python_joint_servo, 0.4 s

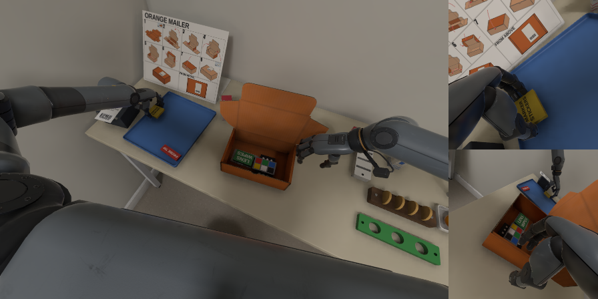R joints 33 86 -54 126 102 -43 -46, 432 -208 134, 0 0 -100, 16 99 0, 52, tips 16 13 124, 27 81 125, 6 81 125, -16 81 121. L joints 47 73 -80 79 90 -17 0, 610 439 34, 0 0 -100, -96 27 0, 54, tips 16 -10 123, 27 -81 125, 6 -81 125, -13 -42 58. Torso joints 734. Base. Camera 115 14 671, 49 10 -87, 21 -98 0
right.servo_j([0.580, 1.503, -0.944, 2.203, 1.787, -0.748, -0.806])
right.gripper.move(0.052)
right.move_thumb(0.016, 0.013, 0.124)
right.move_index(0.027, 0.081, 0.125)
right.move_middle(0.006, 0.081, 0.125)
right.move_ring(-0.016, 0.081, 0.121)
left.servo_j([0.815, 1.272, -1.396, 1.372, 1.568, -0.292, -0.005])
left.gripper.move(0.054)
left.move_thumb(0.016, -0.010, 0.123)
left.move_index(0.027, -0.081, 0.125)
left.move_middle(0.006, -0.081, 0.125)
left.move_ring(-0.013, -0.042, 0.058)
torso.move(0.734)
base.move(0.000, 0.000, 0.000)

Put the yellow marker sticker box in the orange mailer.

right.servo_j([0.580, 1.502, -0.945, 2.203, 1.787, -0.748, -0.806])
right.move_thumb(0.017, 0.013, 0.124)
right.move_middle(0.006, 0.082, 0.125)
left.servo_j([0.824, 1.303, -1.391, 1.410, 1.556, -0.308, 0.018])
left.gripper.move(0.039)
left.move_thumb(0.017, -0.018, 0.123)
left.move_index(0.027, -0.077, 0.125)
left.move_middle(0.006, -0.077, 0.124)
left.move_ring(-0.013, -0.042, 0.059)
